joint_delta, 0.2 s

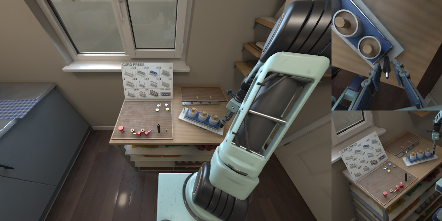R joints 26 29 -9 109 6 42 -74, 420 -250 984, 0 0 -100, 59 -81 0, 32. Torso joints 428. Base. Camera -2 136 1561, 65 0 -76, 1 -100 0

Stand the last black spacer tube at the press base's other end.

R498484498498496518503500 B500500500
